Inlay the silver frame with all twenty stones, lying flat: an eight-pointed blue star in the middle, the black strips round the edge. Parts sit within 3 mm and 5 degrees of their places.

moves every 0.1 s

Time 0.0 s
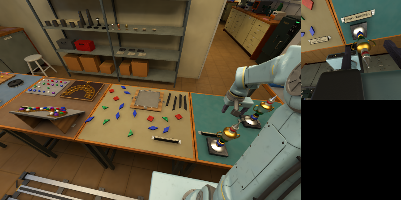C544 R590608348500600501599500484072e562517283

hold
B500503500
B500511500
B500523500
B500534500
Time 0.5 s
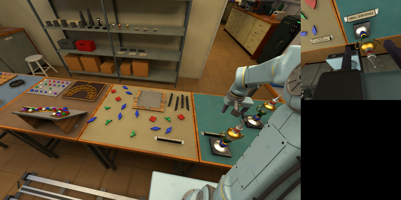C544 R590608348500600501599500484072e564517283

B500544500
B500551500
B500557500
B500562500
B500564500
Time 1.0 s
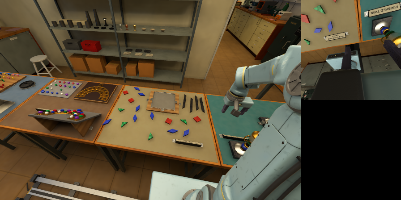C544 R590608348500600501599500484072e566517283

B501563499
B501561499
B499556500
B499550500
B501542500
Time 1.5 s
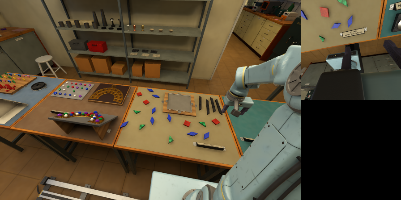C544 R590608348500600501599500484072e565517283

B501533500
B500522500
B500511500
hold
hold
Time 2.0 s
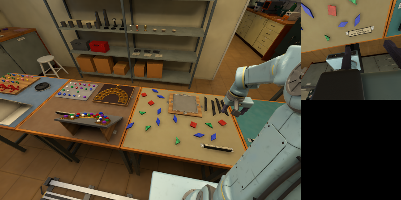C544 R590608348500600501599500484072e562517283

hold
hold
hold
R504503504
R509506511500500500460
R516511519500500500460
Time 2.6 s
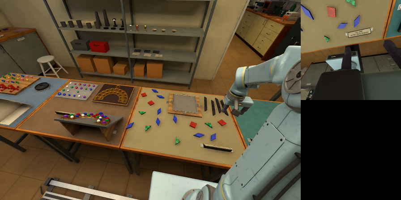C544 R592609350500600501599500484072e564518286

R522516526500500500460
R528520532500500500460
R531522536
R533524537
R532525537500499500500
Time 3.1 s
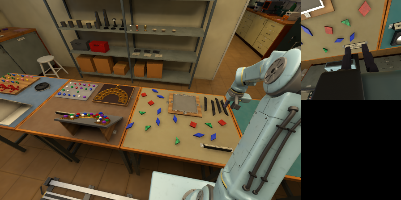C544 R607620368500600500599500484025e575529305

R532526537
R531527537
R530528536
R530529536
R530531535
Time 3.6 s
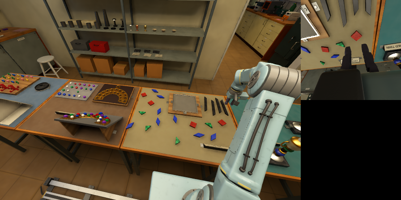C544 R623634388500600500599500485025e588549324

R529531533
R527534532
R525536531
R521537526
R517534520
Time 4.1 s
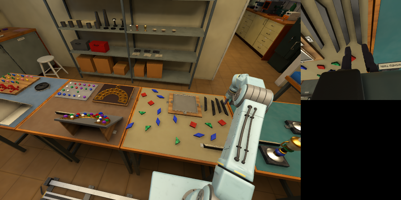C544 R637653404500600500599500485025e598578338

R510526512
R505518506
R502508502
R501503501500499500500
hold
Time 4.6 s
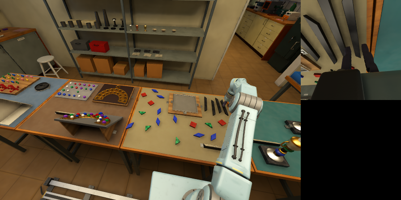C544 R640661408500600500599500485025e600589341

hold
hold
R500505500
R501510500500501499500
R501512500
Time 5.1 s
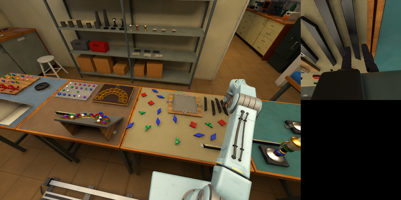C544 R641664408500600500599500485025e600590341

R500510500500500500500
R501507500
R502504500
hold
hold
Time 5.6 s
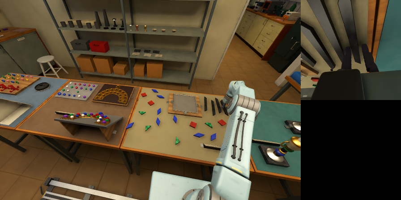C544 R641667408500600500599500485025e601592341

R500500500500500500475
hold
hold
hold
hold
hold
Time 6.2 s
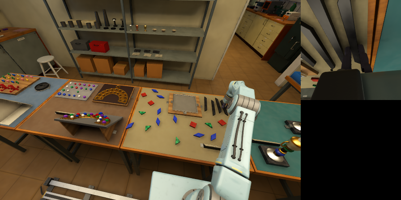C544 R641667408500600500599500485017e601592341

R499493501
R497486501500498500500
R490481504501493500500
R481481507501488500500
R475485510500484500500
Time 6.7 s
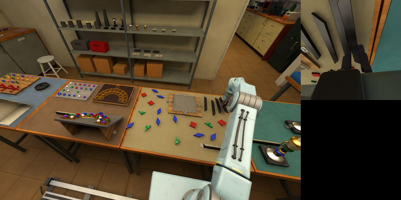C544 R637660410500600501600500495016e598586341

R472489511500482500500
R471493511501481500500
R471495511501481500500
R471497511501481499500
R471499511501482499500
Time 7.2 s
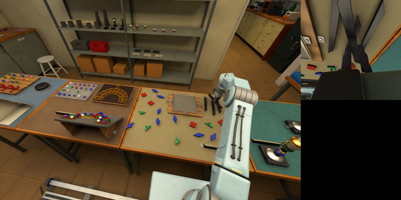C544 R623656415500600502596499526016e591581343

R471499511501481500500
R472500511500481500500
R471500511501482499500
R470500511501481499500
R471499511501481499500
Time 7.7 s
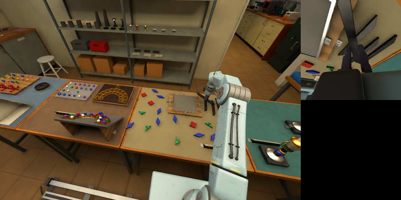C544 R607656421501600504581497558016e584579345

R471500511501481500500
R472499511500482500500
R471499511500481499500
R471500511501481499500
R471501511501482499500
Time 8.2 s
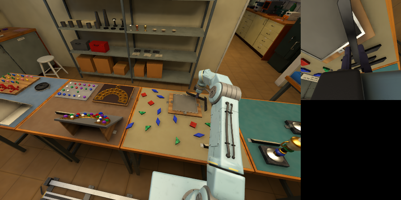C544 R591656426501600505555496583016e577580348

R471501511501482499500
R471502511501482499500
R474501510501483499500
R478502508500485499500
R484502506500489499500
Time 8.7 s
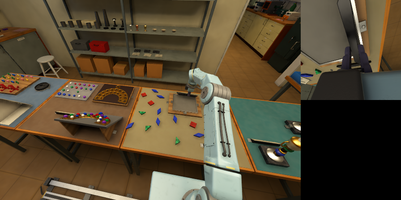C544 R575657432501600506522493597016e569584351

R490503504500493500500
R495502502
hold
hold
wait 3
R500502500
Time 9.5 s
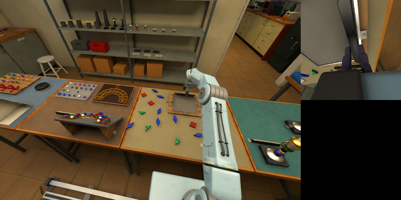C544 R572657433501600507516493598016e568585352

R500505500
R500507500
R500507501
R500506502
R500504503
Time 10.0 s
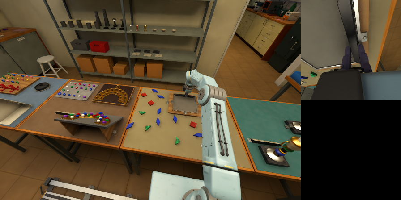C544 R572661434501600507516493598016e568588353

R500503501
R500503500501500500510
R500502500500500500505
hold
hold
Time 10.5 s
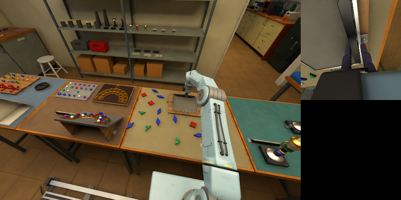C544 R572662434501600507516493598022e568589353

hold
hold
R500494500
R497488498500500500512
R484489492
R469494485
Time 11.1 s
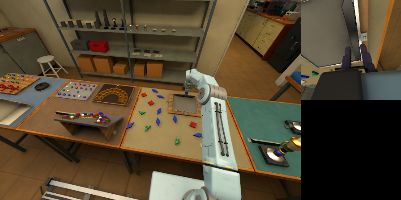C544 R571659434501600507516493598022e567584352

R458497481499499500500
R453498478
R452500477
R452500476499500500500
R452500477
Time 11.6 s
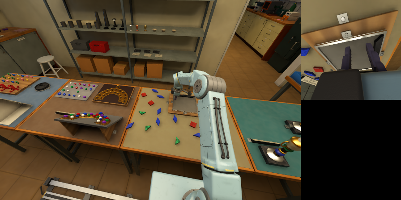C544 R545658421501600506515494599034e556569347

R452500477499499500500
R451499476498499500500
R452499476
R452500478
R452500477499500500500
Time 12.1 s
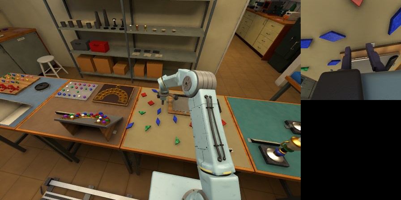C544 R518658408501600504515496599034e542562343

R452500477
R451500476498499501500
R451500476
R454501478
R457504479499500500500
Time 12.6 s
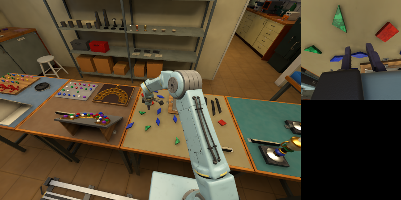C544 R492658395500600502514498599034e527559339

R464507483
R475509488
R487509493
R495506498
R499502500
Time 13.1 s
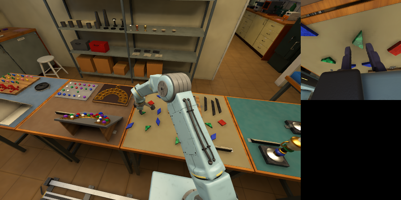C544 R481662389500600501514499599034e519562338

R500500500
hold
hold
R501505500
R501510501500499500500
R501512501
